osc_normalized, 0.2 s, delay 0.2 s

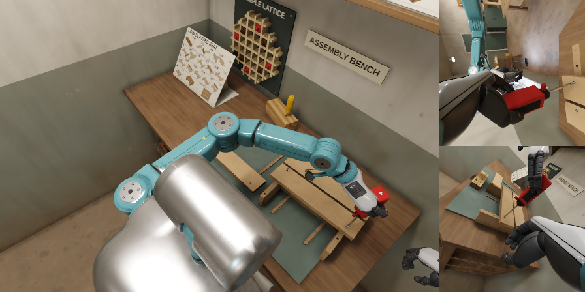R 471 -394 203, 0 0 -100, 51 86 1, 17, tips 15 31 124, 24 63 125, 6 63 125. L 526 -213 300, 66 -38 -64, 52 86 2, 36, tips 14 -21 124, 23 -72 126, 6 -71 125. Base. Camera -25 -134 959, 47 44 -77, 69 -73 0

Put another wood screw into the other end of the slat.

[0.000, 0.000, 0.000, 0.000, 0.000, 0.000, 0.64, 0.000, 0.000, 0.000, 0.000, 0.000, 0.000, 0.000, 0.000, 0.000, 0.001, -0.002, -0.009, 0.000, 0.000, 0.000, 0.58, 0.000, 0.000, 0.000, 0.000, 0.000, 0.000, 0.000, 0.000, 0.000, 0.000, 0.000, 0.000]
